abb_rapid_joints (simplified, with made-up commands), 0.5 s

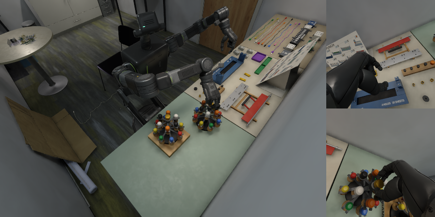R joints 122 9 -98 84 -103 91 -87, 561 6 212, 0 0 -100, 94 -35 0, 21, tips 14 29 124, 24 64 125, 6 66 125, -9 40 61, -21 40 56. L joints 126 89 -78 115 94 -89 40, 399 400 279, 3 -20 -98, -99 -15 0, 21, tips 15 -22 124, 15 -72 126, 6 -43 74, -10 -40 66, -21 -39 59. Torso joints 200. Base. Camera 789 -553 913, -46 40 -80, 71 70 -6
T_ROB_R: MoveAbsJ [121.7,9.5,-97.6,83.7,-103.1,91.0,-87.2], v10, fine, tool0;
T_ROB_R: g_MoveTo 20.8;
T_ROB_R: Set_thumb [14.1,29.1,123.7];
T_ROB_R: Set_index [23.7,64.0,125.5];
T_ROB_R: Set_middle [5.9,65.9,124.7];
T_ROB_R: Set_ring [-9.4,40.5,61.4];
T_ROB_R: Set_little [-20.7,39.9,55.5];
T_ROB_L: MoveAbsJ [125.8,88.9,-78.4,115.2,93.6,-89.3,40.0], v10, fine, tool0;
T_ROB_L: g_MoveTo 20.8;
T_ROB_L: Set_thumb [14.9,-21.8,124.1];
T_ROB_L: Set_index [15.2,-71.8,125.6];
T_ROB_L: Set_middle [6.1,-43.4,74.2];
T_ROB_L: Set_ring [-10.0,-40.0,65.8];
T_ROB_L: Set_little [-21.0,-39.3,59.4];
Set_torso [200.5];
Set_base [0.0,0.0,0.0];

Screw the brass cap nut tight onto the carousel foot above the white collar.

T_ROB_R: MoveAbsJ [119.9,-7.9,-102.0,55.3,-93.3,113.9,-55.6], v300, fine, tool0;
T_ROB_R: g_MoveTo 5.9;
T_ROB_R: Set_thumb [15.6,33.3,122.7];
T_ROB_R: Set_index [23.8,60.8,124.3];
T_ROB_R: Set_middle [5.9,63.6,123.8];
T_ROB_R: Set_ring [-10.2,40.3,58.1];
T_ROB_R: Set_little [-21.1,40.6,52.4];
T_ROB_L: MoveAbsJ [125.4,89.0,-78.7,115.6,93.4,-88.8,40.2], v10, fine, tool0;
T_ROB_L: g_MoveTo 20.4;
T_ROB_L: Set_thumb [15.0,-22.1,124.1];
T_ROB_L: Set_index [15.1,-71.5,125.6];
T_ROB_L: Set_middle [6.6,-43.9,74.3];
T_ROB_L: Set_ring [-10.0,-40.0,65.7];
T_ROB_L: Set_little [-21.5,-39.3,58.8];
Set_torso [203.3];
Set_base [-0.1,-0.1,0.0];
